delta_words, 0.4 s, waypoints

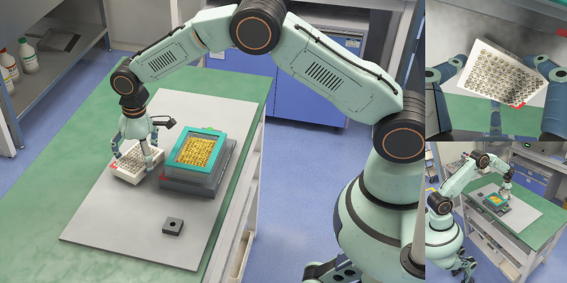R -204 860 974, 0 100 0, -54 0 -84, 96, tips 0 -57 147, 48 27 146, -49 27 146. Base. Camera 901, -1 64 77, 100 1 0

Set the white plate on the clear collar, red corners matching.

R up 5 tipaway 0 close 17t500512500i482491498m519490499 B500500500
